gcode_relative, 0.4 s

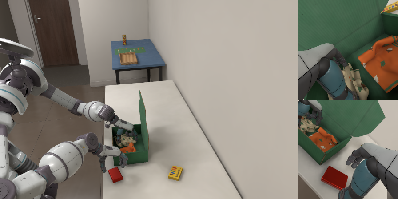R 566 -258 91, 1 0 -100, 96 27 0, 79, tips 21 8 154, 34 107 155, 9 108 155. L 665 50 25, 4 -1 -100, -100 -1 -4, 61, tips 22 -1 153, 22 -110 154, 9 -54 93. Base. Camera 636 -1301 1041, 12 88 -47, 99 -15 -3

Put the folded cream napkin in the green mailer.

T1 G91 G1 X0.0 Y0.0 Z0.0 A0.0 B0.0 C0.0 S79.4
T2 G91 G1 X5.0 Y0.0 Z0.2 A0.0 B0.0 C0.0 S73.4
T2 M100 (thumb) -0.2 6.9 -0.3
T2 M100 (index) 0.1 -9.5 0.4
